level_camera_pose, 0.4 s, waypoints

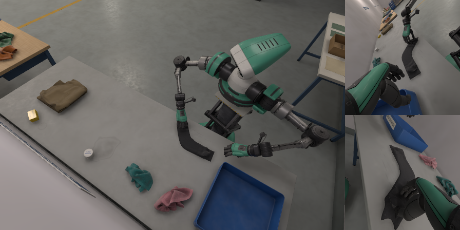R 134 1141 707, 0 100 -4, 19 -4 -98, 35, tips 15 22 124, 21 72 125, 4 72 125, -13 72 122, -27 74 109. L 414 988 413, -1 100 -1, 90 0 -43, 52, tips 15 -13 124, 21 -81 125, 4 -81 125, -13 -81 121, -27 -83 109. Base. Camera 1161, 4 82 57, 100 -5 0
R534785427500600496519496402035t500500500i500500500m500500500r500500500l500500500 L603747353499600499590500457052t500500500i500500500m500500500r500500500l500500500 B500500500

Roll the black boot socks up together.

R533785428501600496519496402047t500493500i500506500m500506500r500506500l500506500 Lm500499500r500501500
